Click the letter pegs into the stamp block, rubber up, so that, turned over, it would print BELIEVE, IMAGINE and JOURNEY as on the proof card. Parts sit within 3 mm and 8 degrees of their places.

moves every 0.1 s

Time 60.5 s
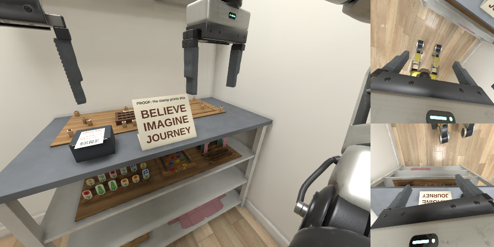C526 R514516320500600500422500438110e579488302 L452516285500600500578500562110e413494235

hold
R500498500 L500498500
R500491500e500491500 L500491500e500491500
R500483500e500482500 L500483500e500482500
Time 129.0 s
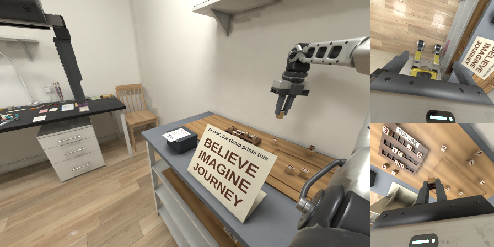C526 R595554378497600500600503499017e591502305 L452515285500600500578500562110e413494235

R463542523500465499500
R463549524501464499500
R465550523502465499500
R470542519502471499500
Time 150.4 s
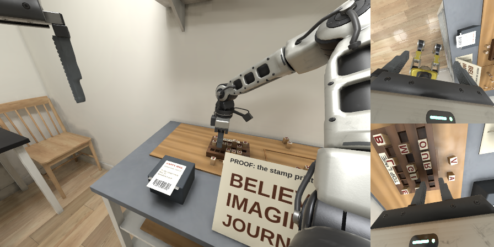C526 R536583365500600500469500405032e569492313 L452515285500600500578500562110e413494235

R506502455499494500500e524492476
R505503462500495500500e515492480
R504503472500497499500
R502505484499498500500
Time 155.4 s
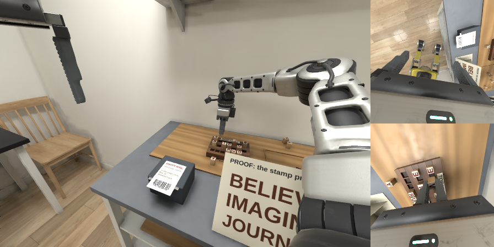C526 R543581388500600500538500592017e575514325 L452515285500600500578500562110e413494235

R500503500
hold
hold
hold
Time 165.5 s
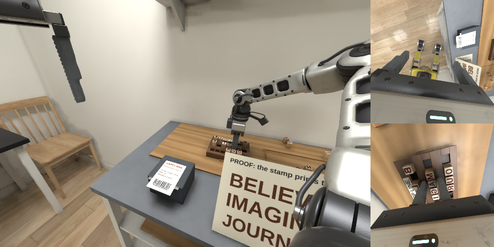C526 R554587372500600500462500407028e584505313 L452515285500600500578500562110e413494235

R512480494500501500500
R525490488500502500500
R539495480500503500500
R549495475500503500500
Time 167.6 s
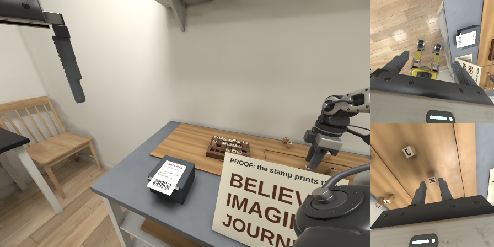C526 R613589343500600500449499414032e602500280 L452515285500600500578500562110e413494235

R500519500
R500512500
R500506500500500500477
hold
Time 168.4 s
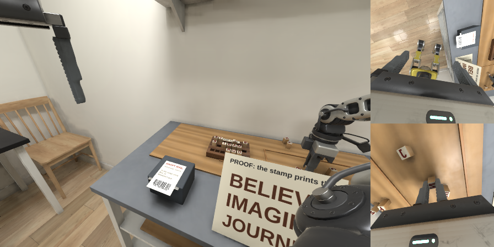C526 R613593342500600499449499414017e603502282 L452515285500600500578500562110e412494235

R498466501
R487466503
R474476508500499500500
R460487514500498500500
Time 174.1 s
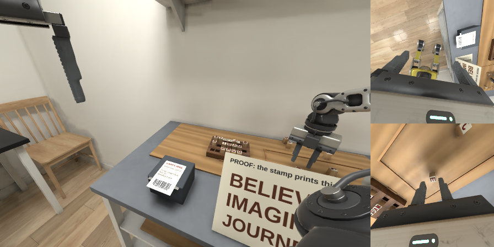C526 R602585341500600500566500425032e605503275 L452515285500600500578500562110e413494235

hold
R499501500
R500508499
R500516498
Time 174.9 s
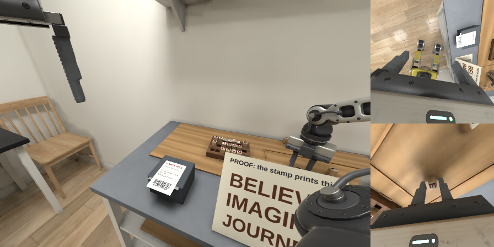C526 R602594341500600500566500425032e606505277 L452515285500600500578500562110e413494235

hold
hold
hold
R500498500
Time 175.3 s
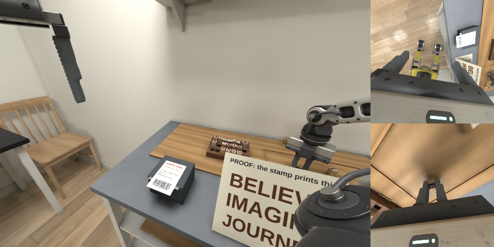C526 R602594341500600500566500425017e606505278 L452515285500600500578500562110e413494235

R500489500
R498479501500501500500
R489470505500505500500
R477467510500511500500e494490502
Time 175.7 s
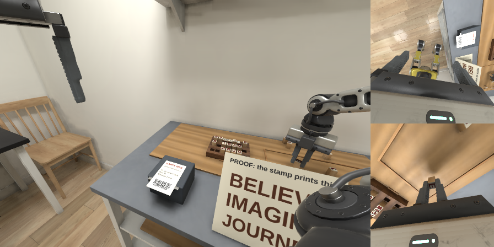C526 R599584342500600500562500421017e604502276 L452515285500600500578500562110e413494235

R463476515499518500500
R453488519500522500500
R448496522500524500500
R448498522500524501500
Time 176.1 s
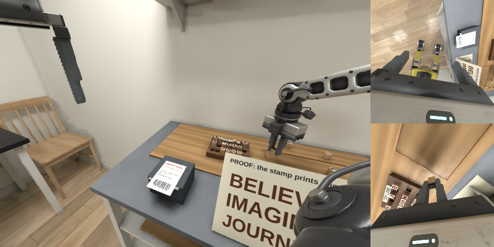C526 R579579351501600500533499406017e600498285 L452515285500600500578500562110e413494235

R449499521500524501500
R449500522500525501500
R449501522501525501500
R449502522501524500500
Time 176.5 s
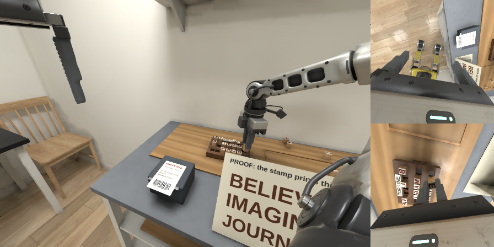C526 R557579360500600500498500400017e591498300 L452515285500600500578500562110e413494235

R449502522501524500500
R451503521500524501500
R458502518500520501500
R468501514501515501500
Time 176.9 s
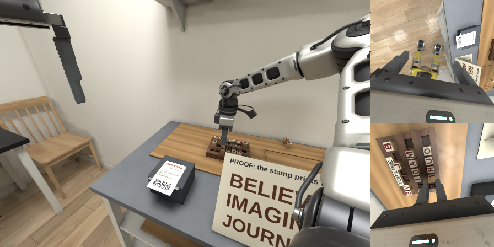C526 R538581368500600499467499406017e577497313 L452515285500600500578500562110e413494235

R483501508501508501500
R495503503
hold
hold
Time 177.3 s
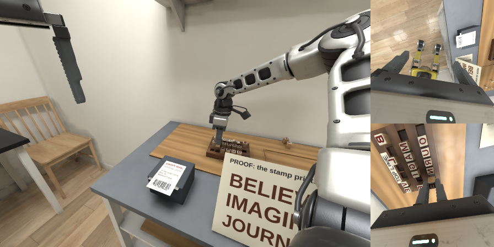C526 R535581369499600500463500407017e573497315 L452515285500600500578500562110e413494235

hold
R501506500
R500511500500501499500
R500513500
R500511500
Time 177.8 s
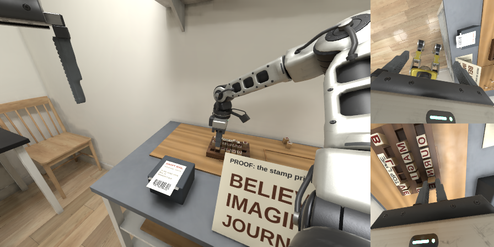C526 R535585369500600500462500407017e572498317 L452515285500600500578500562110e413494235

R500510500
R500509500
R500509500
R500510500
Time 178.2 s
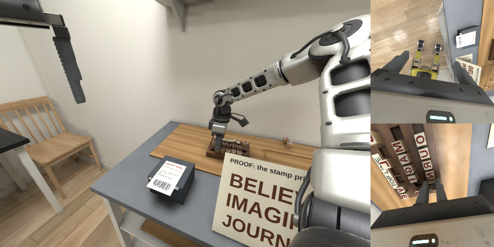C526 R535589369500600500462500407017e572499318 L452515285500600500578500562110e413494235

R500510500
R500509500
hold
hold
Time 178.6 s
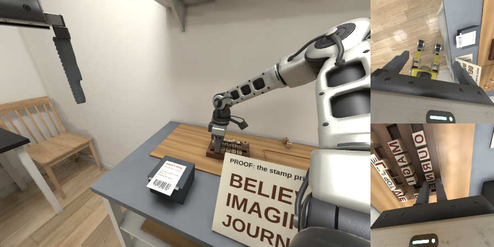C526 R535591369500600500462500407017e571500319 L452515285500600500578500562110e413494235

R500502500
R500500500500500500515
R500499500500500500511
hold
hold
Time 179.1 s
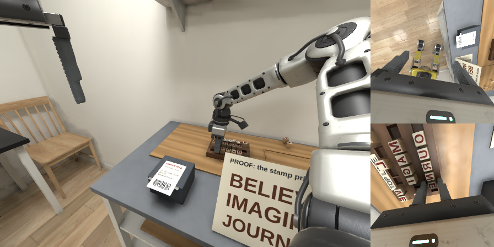C526 R535591369500600500462500407028e571500319 L452515285500600500578500562110e413494235

R500498500
R500487500
R502477501500499500504
R513480502500495499500
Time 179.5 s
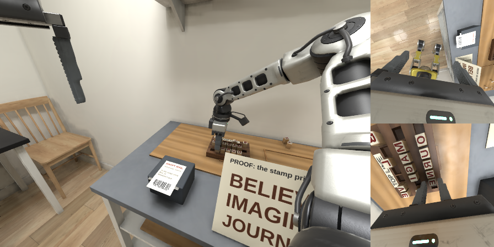C526 R535586369500600500463500407032e572498317 L452515285500600500578500562110e413494235

R528491504499490499500
R543496507499484498500
R554496509499479497500
R558496509500477496500
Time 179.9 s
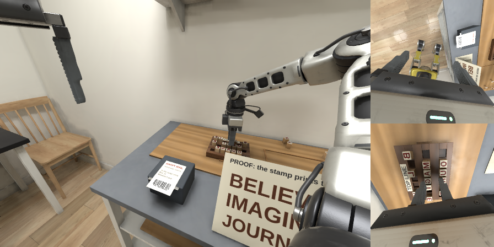C526 R552582372503600499484500401032e582501313 L452515285500600500578500562110e413494235

R559497509500477496500
R559498509500477496500
R559499509500477496500
R559500509501477496500
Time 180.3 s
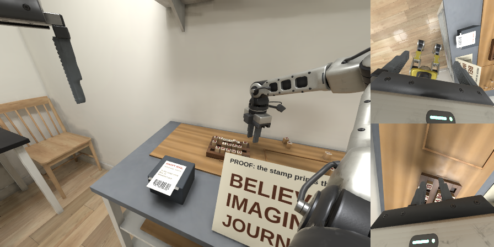C526 R577582376508600501518500402032e591506308 L452515285500600500578500562110e412494235

R559500509501477496500
R559501509501477496500
R559503509501477497500
R559504509502477497500
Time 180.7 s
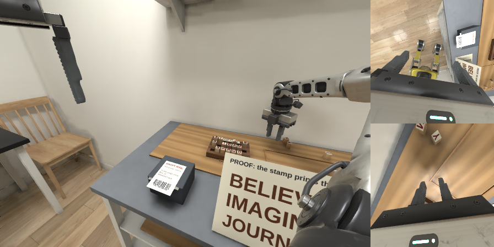C526 R602582379511599506550500413032e597512306 L452515285500600500578500562110e413494235

R557504509502477497500
R548503508502481497500
R535503506502486497500
R519504503502492498500
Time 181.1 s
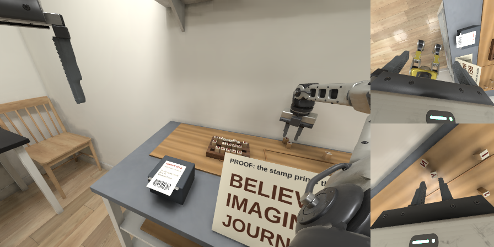C526 R623584382511599512572500430032e599520307 L452515285500600500578500562110e412494235

R507504502
hold
R500501500
hold
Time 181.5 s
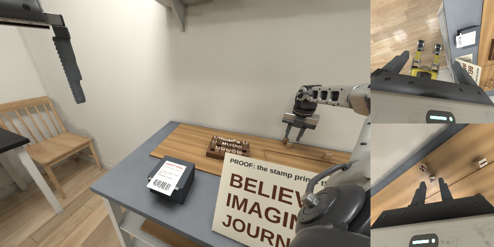C526 R624585383512598513574500432032e599521307 L452515285500600500578500562110e413494235

hold
R499508500
R499517500
R499521500
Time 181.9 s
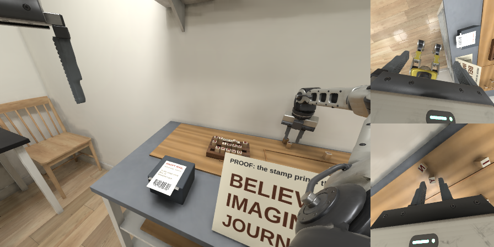C526 R624588383512598513573500432032e599522307 L452515285500600500578500562110e413494235

R500518501
R500512500
R500506500500500500477
hold
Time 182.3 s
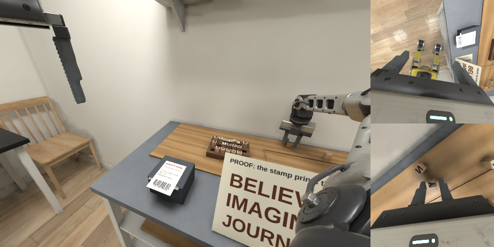C526 R624594383512598513573500432020e600524308 L452515285500600500578500562110e413494235

R500500500
hold
R500497500
R500481500
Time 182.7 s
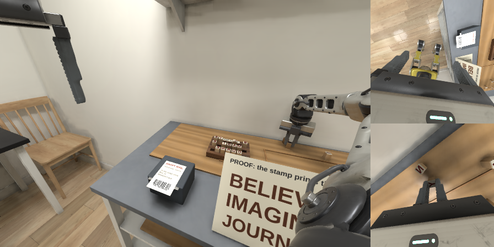C526 R624593383512598513573500432017e600524307 L452515285500600500578500562110e413494235

R498466500500501500500
R486466498500505500500
R471477496499511500500
R455487495499516500500e495480494
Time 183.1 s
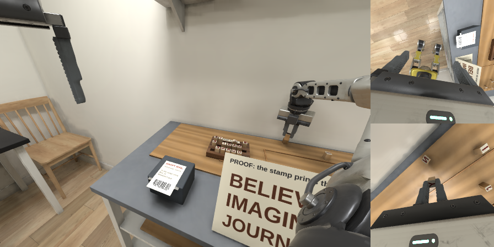C526 R616581382514598511565500424017e598516305 L452515285500600500578500562110e413494235

R444493493500520500500
R438496492500523501500
R437497492500524501500
R438498493500523501500
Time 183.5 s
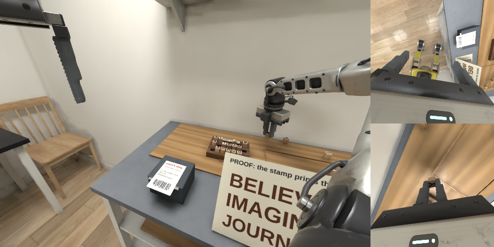C526 R590579379517598507537500407017e594507306 L452515285500600500578500562110e413494235

R438499492500523501500
R437500492500523501500
R438501493500523501500
R438502493500523501500
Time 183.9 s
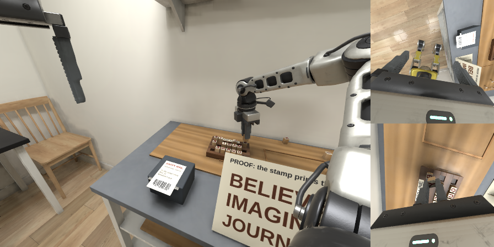C526 R563579375518598501505500400017e583502312 L452515285500600500578500562110e413494235

R438502493500523501500
R437501493500524501500
R439501493500523501500
R449501494500519501500
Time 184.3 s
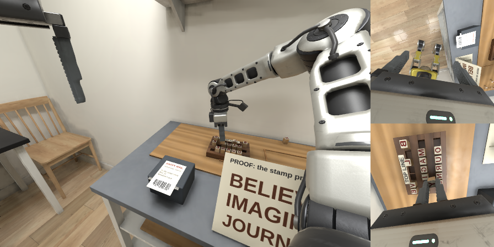C526 R537579372517598495472500404017e566497319 L452515285500600500578500562110e413494235

R462501496500514501500e476499509
R479503499500508501500e491504506
R493505500e501506504
Re504504501
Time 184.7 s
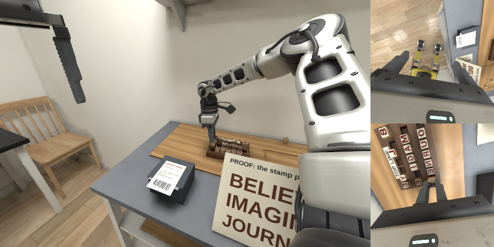C526 R529581371516598493462500407017e560498322 L452515285500600500578500562110e413494235

hold
hold
hold
R501505501
R500511501
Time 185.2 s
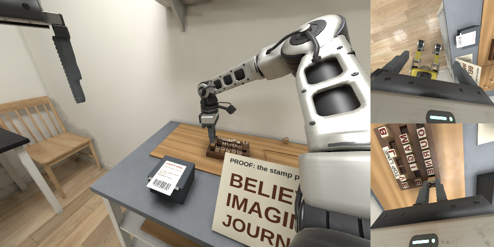C526 R530581371516598493463500407017e561498322 L452515285500600500578500562110e413494235

R500513500
R500512500
R500510500
R500509500
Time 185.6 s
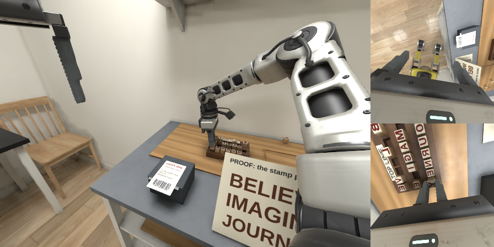C526 R530587371516598493463500407017e560500324 L452515285500600500578500562110e413494235

R500509500
R500510500
R500510500
R500509500
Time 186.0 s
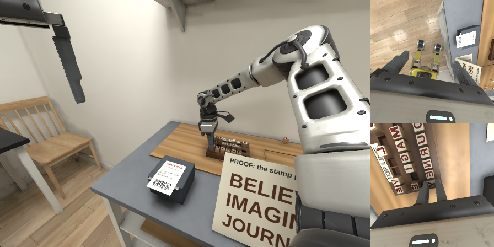C526 R530590371516598493463500407017e559501325 L452515285500600500578500562110e413494235

hold
hold
R500502500
R500500500500500500515
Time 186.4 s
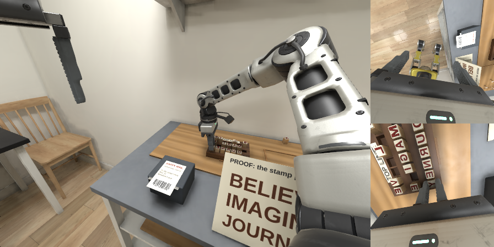C526 R530591371516598493462500407018e559502325 L452515285500600500578500562110e413494235

R500499500500500500511
hold
hold
R500497500
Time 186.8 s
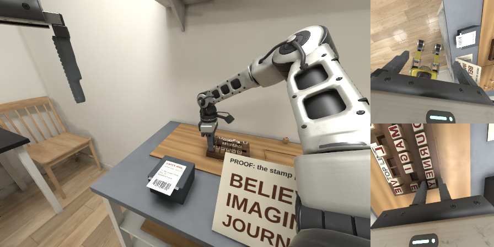C526 R530590371516598493462500407028e559501325 L452515285500600500578500562110e413494235

R500487500
R502477500500499500504
R514481496500494501500
R529491492500488501500
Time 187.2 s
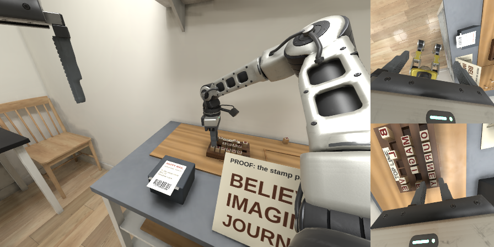C526 R534583370516599494468500405032e562498322 L452515285500600500578500562110e413494235

R545497487500482502500
R554496484501477502500
R557497482500474503500
R557498482500474503500e545504462
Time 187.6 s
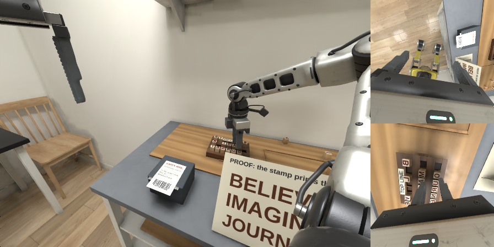C526 R556582363512599500502500400032e584500310 L452515285500600500578500562110e413494235

R558499482499474502500
R560498482499474501500
R561499482499474502500
R562500482499474502500
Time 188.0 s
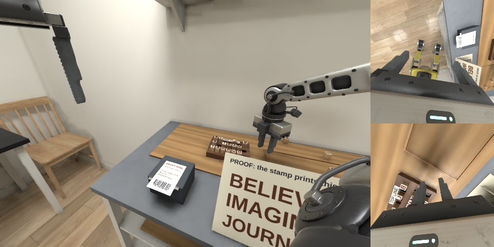C526 R581582356507600504540500408032e598501292 L452515285500600500578500562110e413494235

R561500482499474502500
R561501482498474502500
R561502482498474501500
R561503482498474501500
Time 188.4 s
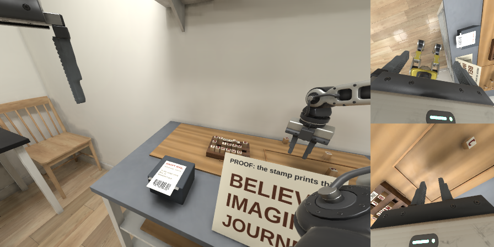C526 R607582348503600503571500430032e605504279 L452515285500600500578500562110e412494235

R561503482498474501500
R559504483497474501500
R549504485498477501500
R537503489498482500500
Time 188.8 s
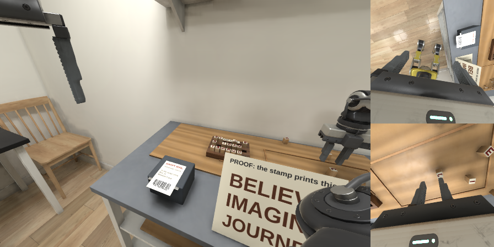C526 R630584341499600501591501458032e609510274 L452515285500600500578500562110e412494235

R521503494499490499500
R508504498
R501503500
hold
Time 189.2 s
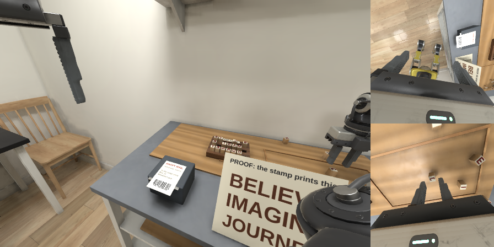C526 R633585340500600500593500463032e610512274 L452515285500600500578500562110e413494235

hold
hold
R500508500500501500500e502506501
R500517501500502500500
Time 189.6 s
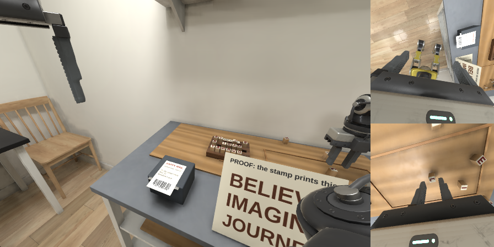C526 R634587340500600500593500462032e610512275 L452515285500600500578500562110e413493235

R500521501
R500518500
R500512500
R500506500500500500477
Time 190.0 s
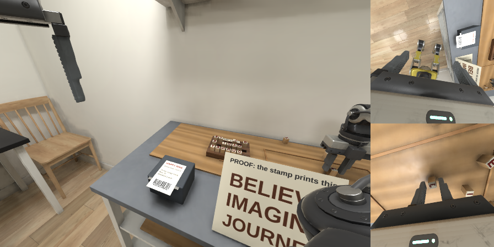C526 R633594340500600500592500462032e611515276 L452515285500600500578500562110e413494235

hold
hold
hold
R500498500
R500489500
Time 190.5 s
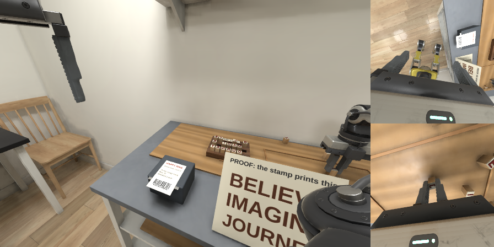C526 R633594340500600500592500462017e611515276 L452515285500600500578500562110e413494235

R498479500500499500500
R487470503500492500500
R474466507500484500500
R459476510499475500500
